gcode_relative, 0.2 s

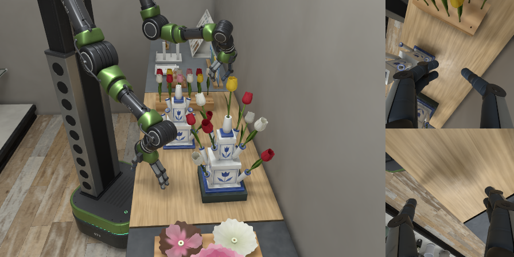R 476 -358 90, -1 1 -100, 99 -14 -1, 126, tips 0 -75 146, 12 74 147, -12 74 147. L 534 220 256, -26 -8 -96, 63 75 -23, 43, tips 0 31 146, 12 -29 147, -12 -29 147. Base. Camera 935 -1045 873, -32 76 -57, 92 40 2

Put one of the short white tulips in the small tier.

T2 G91 G1 X-21.0 Y38.6 Z-0.2 A1.1 B-2.3 C7.4 S42.9
